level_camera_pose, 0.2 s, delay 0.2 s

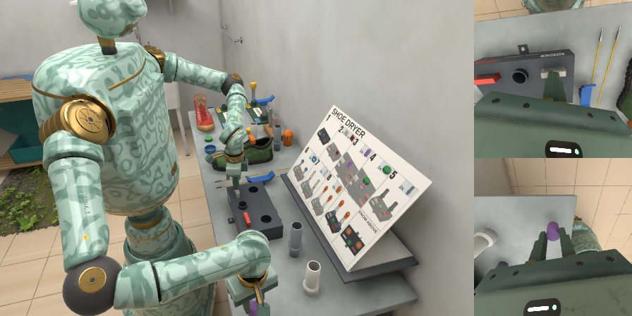R 5 703 380, 0 100 1, -90 1 -44, 25. L -36 674 803, 0 100 1, 10 -1 100, 0. Base. Camera 772, -3 57 82, 100 5 0
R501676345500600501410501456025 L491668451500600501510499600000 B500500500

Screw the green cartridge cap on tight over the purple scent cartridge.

R500664365500600502410500456017 L487657462500600501512499599013
